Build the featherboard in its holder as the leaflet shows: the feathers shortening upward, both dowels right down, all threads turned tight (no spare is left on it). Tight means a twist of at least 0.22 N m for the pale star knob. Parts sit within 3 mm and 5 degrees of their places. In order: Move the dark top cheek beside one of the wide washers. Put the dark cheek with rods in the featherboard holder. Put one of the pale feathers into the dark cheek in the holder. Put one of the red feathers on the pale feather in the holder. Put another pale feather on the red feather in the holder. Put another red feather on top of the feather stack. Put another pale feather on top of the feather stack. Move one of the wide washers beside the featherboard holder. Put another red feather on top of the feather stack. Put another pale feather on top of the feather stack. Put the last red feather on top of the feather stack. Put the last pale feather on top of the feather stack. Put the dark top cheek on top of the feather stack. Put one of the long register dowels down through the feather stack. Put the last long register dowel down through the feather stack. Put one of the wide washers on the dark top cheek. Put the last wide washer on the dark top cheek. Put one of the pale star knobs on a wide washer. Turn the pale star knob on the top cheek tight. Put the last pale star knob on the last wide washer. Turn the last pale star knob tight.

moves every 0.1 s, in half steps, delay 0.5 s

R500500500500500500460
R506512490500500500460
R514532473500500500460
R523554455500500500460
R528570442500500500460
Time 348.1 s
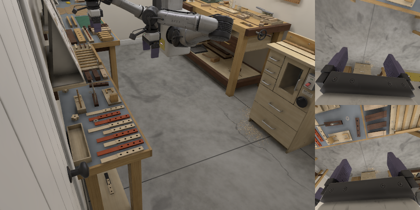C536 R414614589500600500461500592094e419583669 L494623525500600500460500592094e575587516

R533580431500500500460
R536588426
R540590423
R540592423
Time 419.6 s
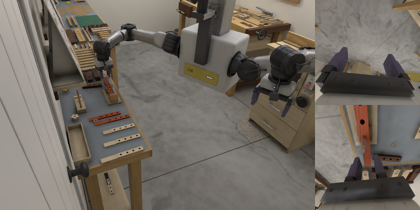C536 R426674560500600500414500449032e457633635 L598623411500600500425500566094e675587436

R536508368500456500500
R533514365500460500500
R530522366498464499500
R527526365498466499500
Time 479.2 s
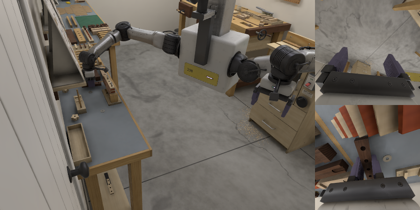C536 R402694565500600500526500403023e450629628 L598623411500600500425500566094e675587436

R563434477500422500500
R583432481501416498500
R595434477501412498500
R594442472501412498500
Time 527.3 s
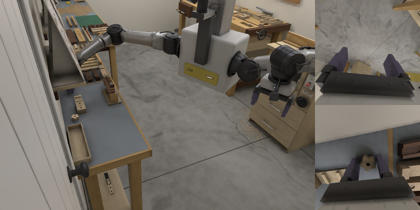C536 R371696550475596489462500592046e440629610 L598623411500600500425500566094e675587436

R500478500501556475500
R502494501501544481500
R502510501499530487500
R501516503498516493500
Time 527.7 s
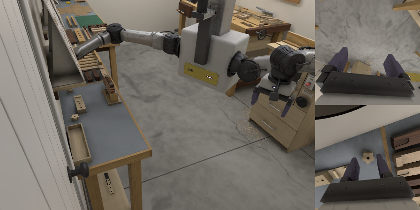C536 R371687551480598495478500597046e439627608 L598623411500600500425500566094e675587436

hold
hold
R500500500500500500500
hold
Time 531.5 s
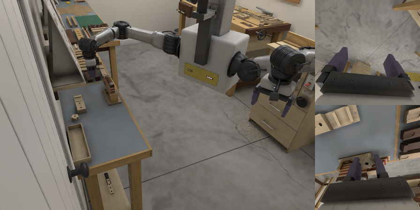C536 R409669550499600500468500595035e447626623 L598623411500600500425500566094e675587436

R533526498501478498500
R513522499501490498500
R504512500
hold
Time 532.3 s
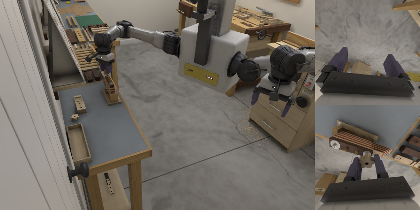C536 R431662549500600500419500558035e450626628 L598623411500600500425500566094e675587436

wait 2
R499502502
R499504502
R499510502
R500512500
R500512500
hold
R499504502
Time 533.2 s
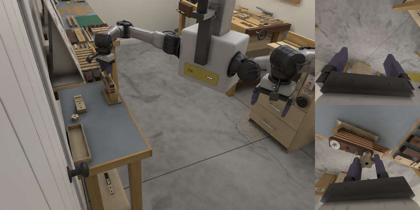C536 R431662549500600500418500558035e451627628 L598623411500600500425500566094e675587436

hold
hold
R499504502500546500500
R499502502500594500500
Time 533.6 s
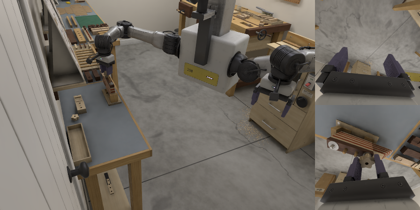C536 R431664549500600500418500558035e451627628 L598623411500600500425500566094e675587436

R502502501500618500500
R502502501500620500500
R502502501500622500500
R500502500500622500500
R500502500500622500500
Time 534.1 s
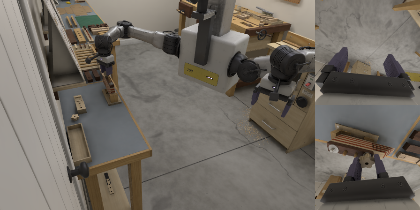C536 R431664550500600500432500573035e451627628 L598623411500600500425500566094e675587436

R501502498500620500500
R501502498499622502500
R501502498499620502500
R498502499500620500500
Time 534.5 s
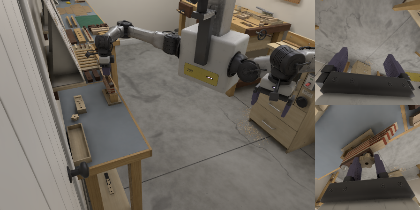C536 R432664550500600500509500600035e451627629 L598623411500600500425500566094e675587436

R498502499500620500500
R498502499500622500500
R498502499499622502500
R498502499499620502500
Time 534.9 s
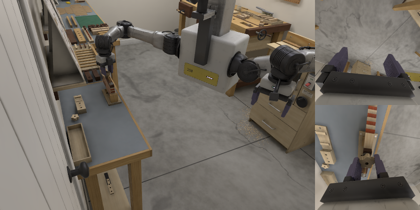C536 R432665549500600500581500559035e451627628 L598623411500600500425500566094e675587436

R498502499500620500500
R496502499500620500500
R496502499502620501500
R497502501502620501500
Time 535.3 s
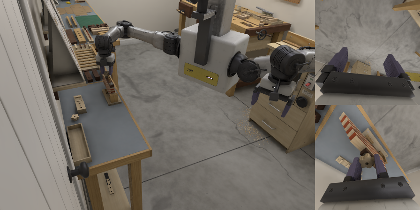C536 R432665549501600500598499479035e451627628 L598623411500600500425500566094e675587436

R497502501499622502500
R497502501499622502500
R497502501500620500500
R497502503500620500500
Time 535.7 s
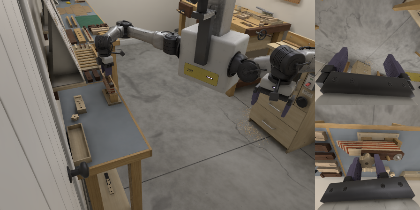C536 R431665549501600500558500418035e450627628 L598623411500600500425500566094e675587436

R499502504500620500500
R499502504500620500500
R499502502500612500500
R499502502500574500500
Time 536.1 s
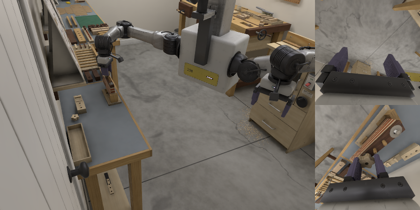C536 R431665549500600500467500406035e450626628 L598623411500600500425500566094e675587436

R499502502500532500500
hold
hold
R500502500500500500511
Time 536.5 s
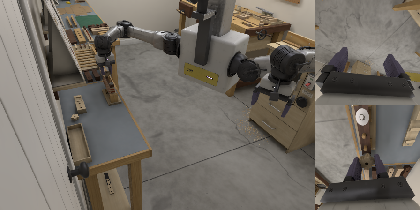C536 R431665549500600500412500452035e451626628 L598623411500600500425500566094e675587436

hold
hold
hold
R500500500500492500500
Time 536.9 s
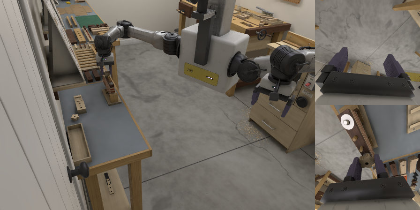C536 R431665549501600500401500484035e451626628 L598623411500600500425500566094e675587436

R500498500500450500500
R503498499500406500500
R503498499500382500500
R502500501499378502500
R500500500499376502500
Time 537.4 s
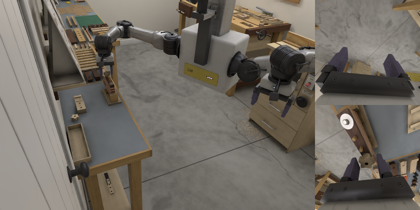C536 R431665549501600500401500484046e451626628 L598623411500600500425500566094e675587436

R500500500500378500500
R500500500500378500500
R500500500500376500500
R500500500500376500500
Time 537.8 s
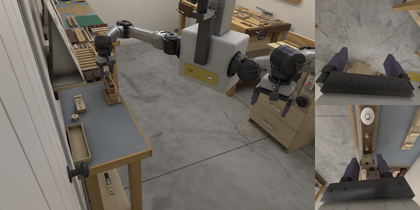C536 R431665549501600500424501435046e451626628 L598623411500600500425500566094e675587436

R500500500500378500500
R500500500500378500500
R500500500500378500500
R500500500500376500500
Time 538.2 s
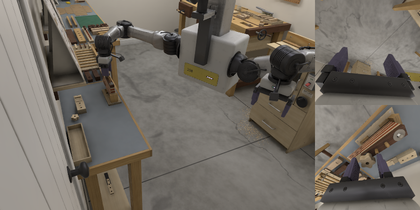C536 R431665549500600500489500401046e451626628 L598623411500600500425500566094e675587436

R500500500500376500500
R500500500500378500500
R500500500500378500500
R500500500500378500500
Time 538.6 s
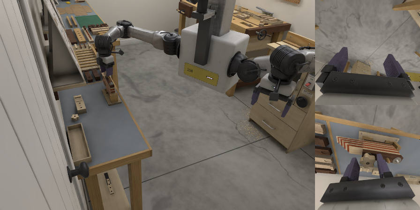C536 R431665549500600500569500428046e451626628 L598623411500600500425500566094e675587436

R500500500500376500500
R500500500500376500500
R500500500500378500500
R500500500500378500500
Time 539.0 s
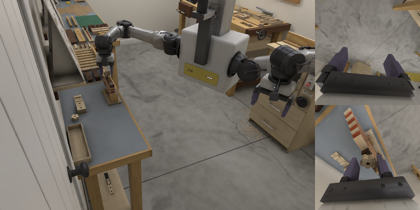C536 R431665549500600500600500506046e451626628 L598623411500600500425500566094e675587436

R500500500500378500500
R500500500500376500500
R500500500500376500500
R500500500500378500500
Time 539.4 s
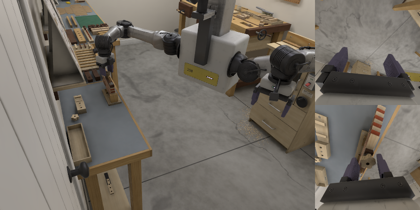C536 R431665549500600500550500586046e451626628 L598623411500600500425500566094e675587436

R503500499500386500500
R503500499500426500500
R503500499500468500500
R500500500
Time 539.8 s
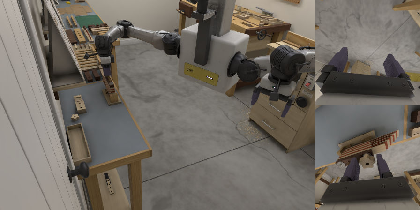C536 R431665549500600500477500597046e451626628 L598623411500600500425500566094e675587436

hold
R500500500500502500460
R500500500500502500460
R500500500500500500460
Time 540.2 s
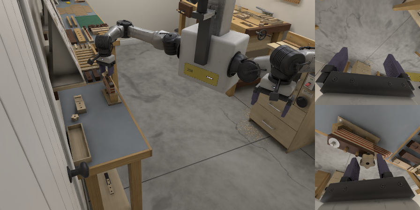C536 R432665549500600500413500550046e451626628 L598623411500600500425500566094e675587436

hold
R500500500500500500462
hold
R500500500500508500500
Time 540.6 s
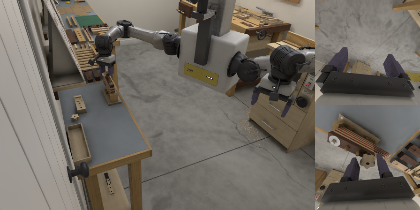C536 R432665549500600500410500544046e451626628 L598623411500600500425500566094e675587436

R500500500500548500500
R498500499500594500500
R498500499500618500500
R498500499500622500500
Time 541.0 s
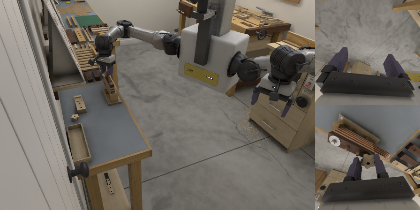C536 R432665549500600500410500544035e451626628 L598623411500600500425500566094e675587436

R497500501500622500500
R497500501500624500500
R497500501500624500500
R497500501500624500500
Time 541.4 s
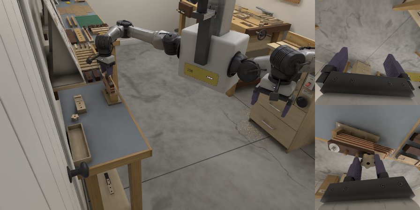C536 R432665549500600500429500571035e451626628 L598623411500600500425500566094e675587436

R497500501500624500500
R497500501499622502500
R497500501499622502500
R499500502499624502500
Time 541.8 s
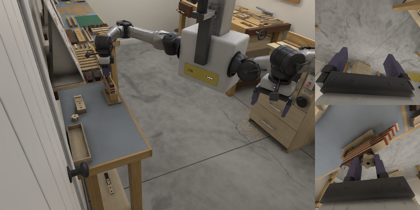C536 R431665549500600500508500600035e450626628 L598623411500600500425500566094e675587436

R499500502499624502500
R499500502499624502500
R499500502499622502500
R499500502499622502500
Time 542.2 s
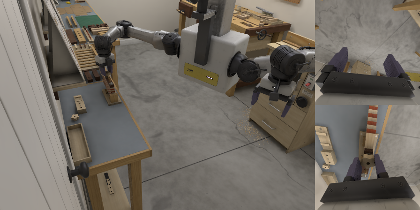C536 R431665549500600500581499558035e450626628 L598623411500600500425500566094e675587436

R499500502499624502500
R499500502500624500500
R499500502500624500500
R499500502502622501500
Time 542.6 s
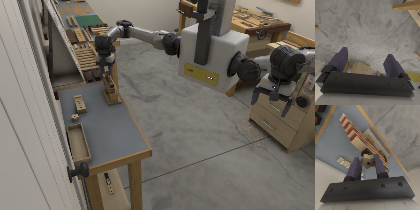C536 R431665549500600500599500486035e451626628 L598623411500600500425500566094e675587436

R502500501502622501500
R500500500502624501500
R500500500502624501500
R500500500500624500500
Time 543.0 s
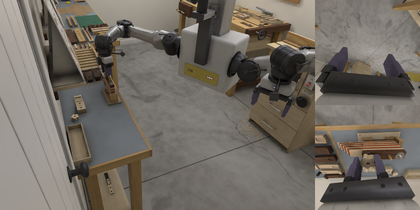C536 R431665550500600500543500410035e451626629 L598623411500600500425500566094e675587436

R500500500500622500500
R500500500500614500500
R500500500502574501500
R500500500502532501500
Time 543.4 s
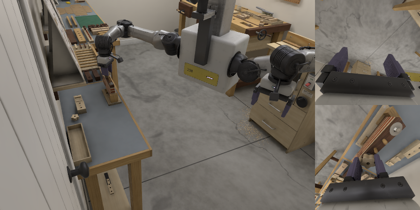C536 R432665550500600500459500409035e451625629 L598623411500600500425500566094e675587436

hold
R499500502500500500500
hold
hold
